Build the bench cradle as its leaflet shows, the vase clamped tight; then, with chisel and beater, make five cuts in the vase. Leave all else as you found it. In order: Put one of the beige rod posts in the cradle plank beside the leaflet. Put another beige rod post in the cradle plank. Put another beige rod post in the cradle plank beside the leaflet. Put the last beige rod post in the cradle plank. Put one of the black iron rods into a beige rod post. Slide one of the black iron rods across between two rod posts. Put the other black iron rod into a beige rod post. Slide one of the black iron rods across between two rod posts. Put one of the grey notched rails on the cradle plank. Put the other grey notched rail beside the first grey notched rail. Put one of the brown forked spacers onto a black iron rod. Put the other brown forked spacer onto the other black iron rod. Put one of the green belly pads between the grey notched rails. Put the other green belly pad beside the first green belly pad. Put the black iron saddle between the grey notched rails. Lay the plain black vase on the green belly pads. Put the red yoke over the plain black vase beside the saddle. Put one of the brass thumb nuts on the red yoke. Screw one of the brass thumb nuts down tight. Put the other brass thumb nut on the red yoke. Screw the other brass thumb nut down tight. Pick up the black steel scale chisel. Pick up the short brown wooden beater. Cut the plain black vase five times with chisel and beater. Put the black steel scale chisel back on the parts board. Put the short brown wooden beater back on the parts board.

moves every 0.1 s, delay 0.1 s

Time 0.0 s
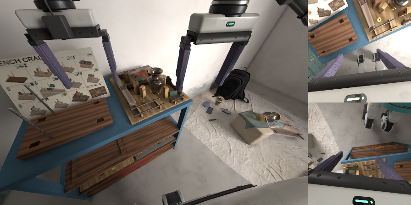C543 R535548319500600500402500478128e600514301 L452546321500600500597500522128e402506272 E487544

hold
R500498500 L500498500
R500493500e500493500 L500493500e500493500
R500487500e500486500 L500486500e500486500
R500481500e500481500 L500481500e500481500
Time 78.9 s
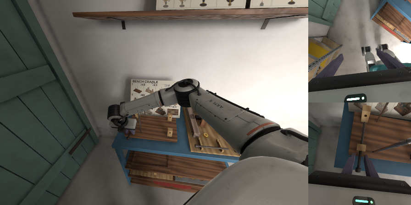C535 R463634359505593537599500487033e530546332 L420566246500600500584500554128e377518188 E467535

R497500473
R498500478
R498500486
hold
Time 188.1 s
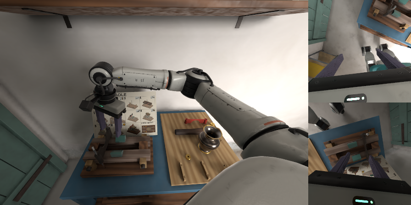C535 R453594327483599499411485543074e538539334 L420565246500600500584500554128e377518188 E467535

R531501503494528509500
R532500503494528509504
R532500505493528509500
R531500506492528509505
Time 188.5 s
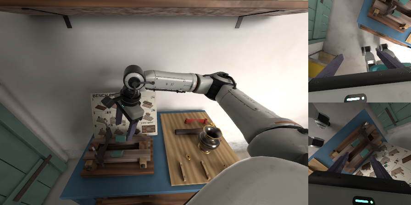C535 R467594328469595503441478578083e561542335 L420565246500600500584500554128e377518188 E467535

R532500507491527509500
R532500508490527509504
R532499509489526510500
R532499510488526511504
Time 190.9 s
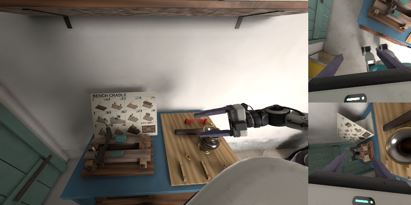C535 R550591334412542521535589472096e630534252 L420565246500600500584500554128e377518188 E467535

R532499496475509514500e500499500
R532498498475508515500
R532498499475507515500
R532499500475506515500
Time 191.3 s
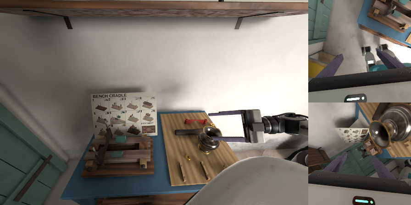C535 R566591332406527522505573432096e630535252 L420566247500600500584500554128e377518188 E467535

R532498501475506515500
R532499501475506515500
R532501501475505516500e500509517
R531506502475505515500
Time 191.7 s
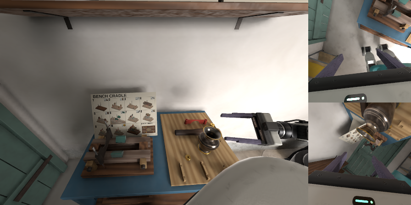C535 R581590332404513524483541410096e630535258 L420566246500600500584500554128e377518188 E467535

R527520502478505513500
R522533502483504511500e497529526 Le500500501
R513531501491502506500e498540506
R504523501497500502500e497543485
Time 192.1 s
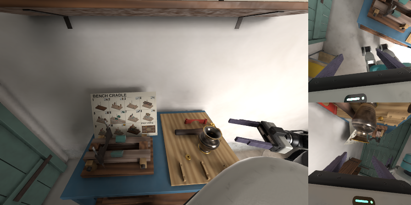C535 R594597332404501529471504404096e630543268 L420565246500600500584500554128e377518188 E467535

R500520500e495541482
R500520500e493536488
R501520501499501499500e492532492
R501521501e490531495
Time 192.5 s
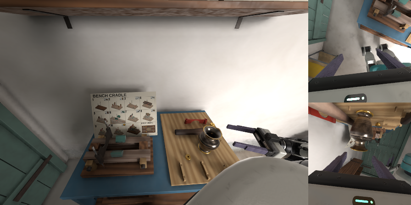C535 R595605332404499529471501404096e627561263 L420565246500600500584500554128e377518188 E467535

R500522500e488531499
R500516500e491521501
R500507500
hold
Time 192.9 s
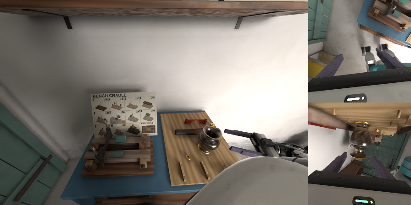C535 R595615332404500529471500404096e623574262 L420565246500600500584500554128e377518188 E467535

R500500500
hold
R493500504
R483500508e497507494
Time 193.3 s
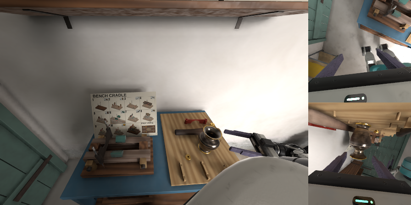C535 R594616332404500529471500404096e623574262 L420565246500600500584500554128e377518188 E467535

R476500510e496510492
R472500511
R470499510
R471500509
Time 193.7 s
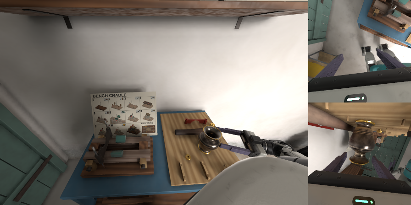C535 R583616337404500529471500404096e621576259 L420565246500600500584500554128e377518188 E467535

R474500508
R478500507
R486500504
hold
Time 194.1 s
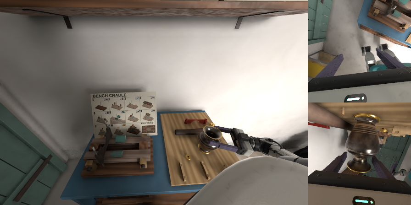C535 R572616340404500529471500404096e621577258 L420565246500600500584500554128e377518188 E467535

hold
R501500500500500500460
R500500500500500500460
R500500500500500500460
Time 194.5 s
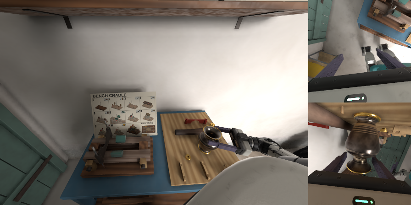C535 R572616340404500529471500404096e621577258 L420565246500600500584500554128e377518188 E467535

R500500500
R500500500500500500460
R500499500500500501460
R500499500500500500490
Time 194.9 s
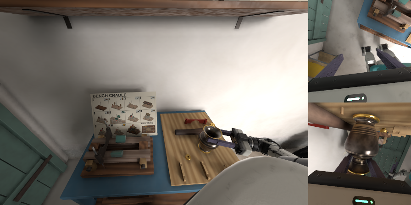C535 R572616340404501529471500404058e621577258 L420565246500600500584500554128e377518188 E467535

R500499500500500500490
R500498500500500500490
hold
hold
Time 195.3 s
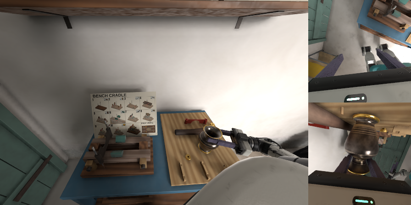C535 R572616340404501529471500404058e621577258 L420565246500600500584500554128e377518188 E467535

hold
hold
R499487500
R498475500501499500500
R491471498507498495500e506487489
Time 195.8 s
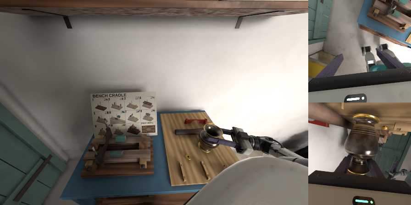C535 R572612341404501529471500404058e621576257 L420565246500600500584500554128e377518188 E467535

R482473497513497490500e505488486
R475483496518496486500e504490489
R470494496522494483500e502494492
R469499497524494481500e501496494
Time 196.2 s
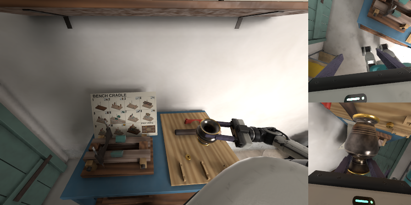C535 R563603339404512525478526406058e624570252 L420565246500600500584500554128e377518188 E467535

R469500497524494481500
R469499498523493482500
R470499499522491482500
R470499501522490482500e504492511
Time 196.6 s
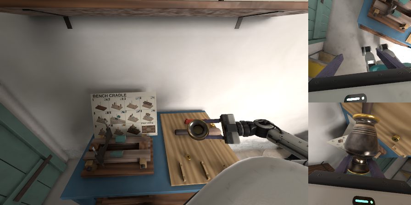C535 R549603339408532523501561421058e625567250 L420565246500600500584500554128e377518188 E467535

R470499502522489482500e504492516
R471498504522488482500e504488524
R471499504521486482500e505482530
R472499505521485482500e502481536
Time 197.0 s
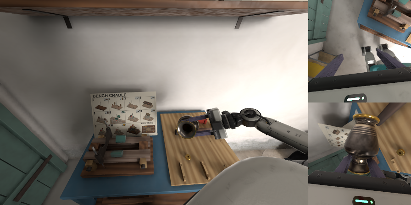C535 R535603340416550521533578447058e627562258 L420565246500600500584500554128e377518188 E467535

R472499505520484482500e499479541
R471498503519483483500e496479543
R471498501518482483500e492480544
R471498498517481484500e487481545
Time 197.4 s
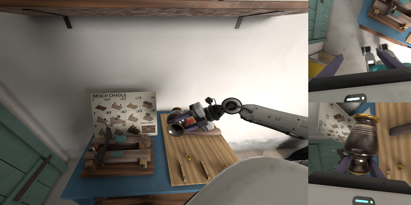C535 R522603342427566517564575483058e627553277 L420565246500600500584500554128e377518188 E467535

R471497496517480484500
R470498492516479484500
R470497490514478484500
R470497488513477485500
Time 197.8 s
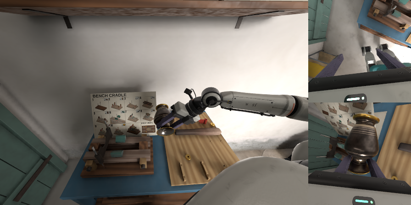C535 R509603339441580513580555523058e619543298 L420565246500600500584500554128e377518188 E467535

R470497487512476486500
R470498487511475486500e452470540
R470497489510475486500e447471536
R470496491509474487500e446474529
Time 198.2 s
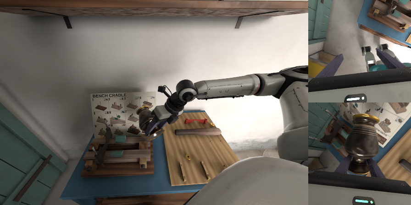C535 R495602334458590508574529560058e601531318 L420565246500600500584500554128e377518188 E467535

R470496491507473488500
R471495493506474488500
R471496494505474488500
R471496495504473488500
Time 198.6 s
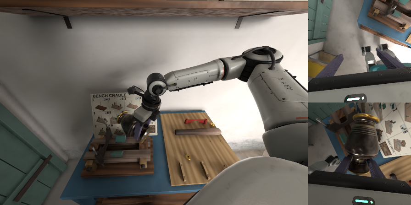C535 R482601330476597502547509588058e575521330 L420565246500600500584500554128e377518188 E467535

R471496496503473489500
R472497497503473490500
R475501498503476490500
R482509499502484494500
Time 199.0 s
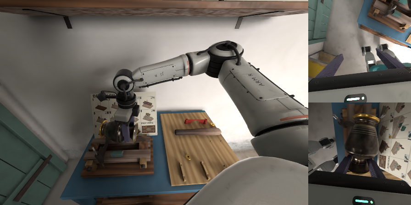C535 R471600328492600499512502599058e550518332 L420565246500600500584500554128e377518188 E467535

R492517500501492498500
R498512501
hold
hold
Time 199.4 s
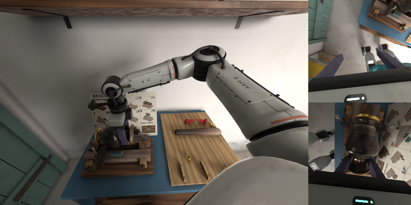C535 R466606328499600500496500600058e539521332 L420565246500600500584500554128e377518188 E467535

R500499499
R500500500500500500500
R499505500
R498510499499499501500
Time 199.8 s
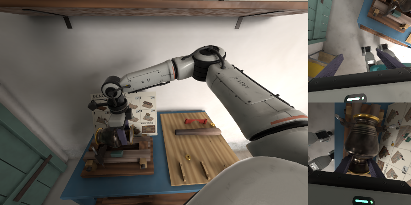C535 R466606328500600501496499600058e539521332 L420565246500600500584500554128e377518188 E467535

R498511499e496503500
R499510500
R499508500
R500508500
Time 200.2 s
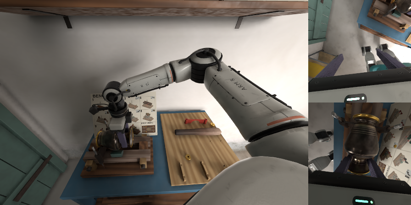C535 R465611328500600500495500600058e538522332 L420565246500600500584500554128e377518188 E467535

R500508500
R500507500
R500504499
hold
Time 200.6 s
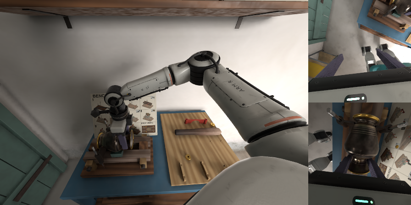C535 R465615328499600500496500600058e538524332 L420565246500600500584500554128e377518188 E467535

hold
R500500499499500499515
R500499499500500499510
R501499500
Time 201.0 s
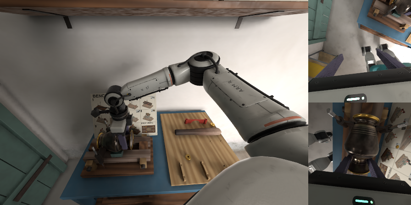C535 R465615328499600499496501600058e537524332 L420565246500600500584500554128e377518188 E467535

hold
hold
hold
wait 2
R500488500
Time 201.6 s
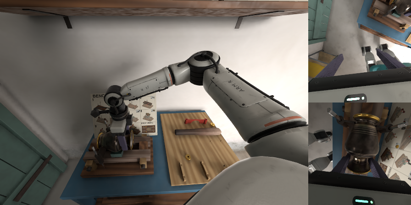C535 R465614328499600500496500600068e537524332 L420565246500600500584500554128e377518188 E467535

R500474500
R500462500
R500454500
R500449500
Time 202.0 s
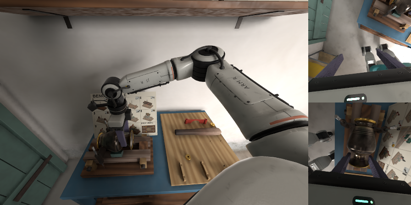C535 R465604328499600500496500600068e539520331 L420565246500600500584500554128e377518188 E467535

R502450501499500499487
R512460507
R524475515500500500472e524488498
R534496521
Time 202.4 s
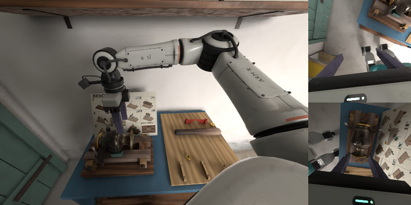C535 R468583329500600499496501600068e543512329 L420565246500600500584500554128e377518188 E467535

R540513524500501499474
R541520526
R541521526500501500496
R541521525
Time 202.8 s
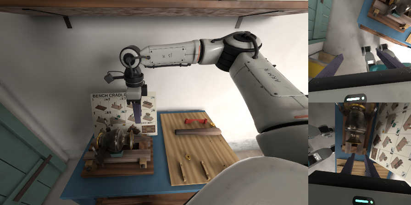C535 R482585338499600499497501600036e559514331 L420565246500600500584500554128e377518188 E467535

R542521525
R541520525e530512496
R541520525500501499500e529510494
R541520525
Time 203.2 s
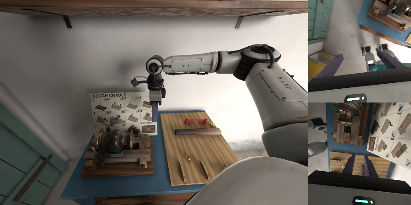C535 R503595351499600499498501600032e575521330 L420565246500600500584500554128e377518188 E467535

R542520526501501499497
R541520526501501499497
R541520525
R541520525500501500500
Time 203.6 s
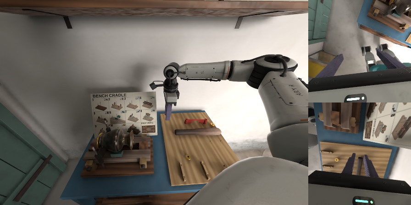C535 R521604362500600500499500600032e587527326 L420565246500600500584500554128e377518188 E467535

R541520526
R541520526e513507493
R541520525e509505495
R541520525501501499500
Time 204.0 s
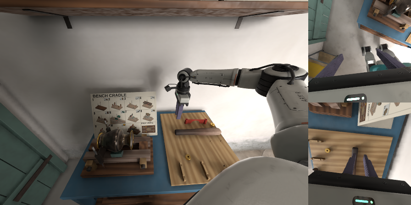C535 R538612372499600499500501600029e594532323 L420565246500600500584500554128e377518188 E467535

R541520525
R540519525501501500500
R537518523
R529514519
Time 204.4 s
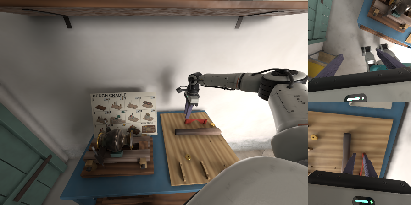C535 R556621383500600499501501600029e596535322 L420565246500600500584500554128e377518188 E467535

R519510513
R510505507
hold
hold
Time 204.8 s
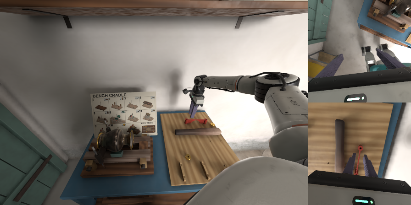C535 R568627390499600500501500600029e594538323 L420565246500600500584500554128e377518188 E467535

hold
R500509500
R500518500
R500524499
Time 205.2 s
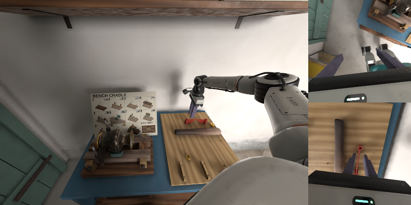C535 R568628390500600500501500600029e594538324 L420565246500600500584500554128e377518188 E467535

R500526500
R500523500
R499517500500501500500
R500509500
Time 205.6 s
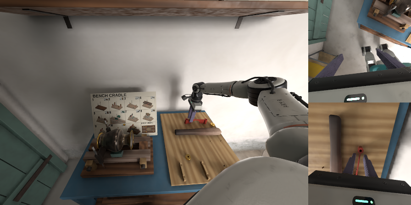C535 R568639390500600500501500600029e591542325 L420565246500600500584500554128e377518188 E467535

hold
hold
R500500500500500500471
R500500500
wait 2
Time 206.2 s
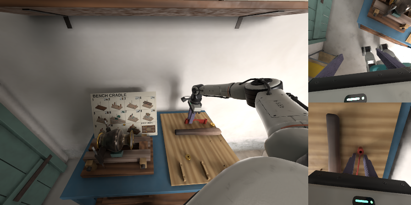C535 R568641390500600500502500600029e591543326 L420565246500600500584500554128e377518188 E467535

hold
hold
hold
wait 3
R500493500
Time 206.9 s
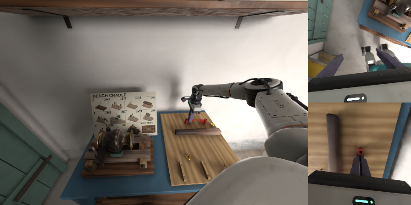C535 R568641390500600500502500600005e591543326 L420565246500600500584500554128e377518188 E467535

R500485500
R500478501e505489498
R501475500
R500479500
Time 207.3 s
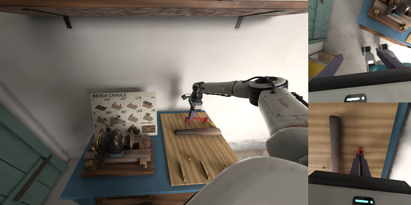C535 R568636390500600500502500600005e592541325 L420565246500600500584500554128e377518188 E467535

R500485500
R500492500
hold
hold
